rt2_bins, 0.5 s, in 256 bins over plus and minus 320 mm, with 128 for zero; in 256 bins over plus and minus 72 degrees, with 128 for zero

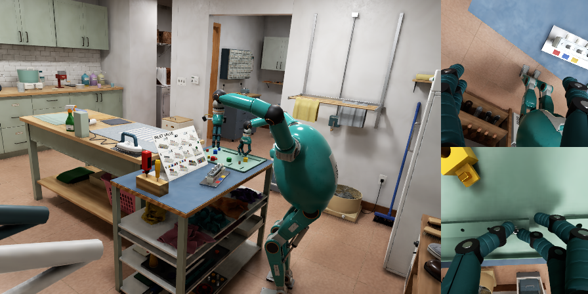R 454 -353 850, 0 0 -100, 98 -22 0, 13, tips 0 -9 145, 12 34 147, -12 10 147. L 398 425 1156, 0 0 -100, 35 -94 1, 126, tips 0 75 145, 12 -74 147, -12 -74 147. Base. Camera -165 1854 1597, 34 -89 -29, -93 -37 7

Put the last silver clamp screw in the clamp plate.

0 128 128 140 128 128 128 255 128 128 128 128 128 128 128 128 128 128 128 128 128 128 128 0 128 128 128 128 128 128 128 128 128 128 128 128
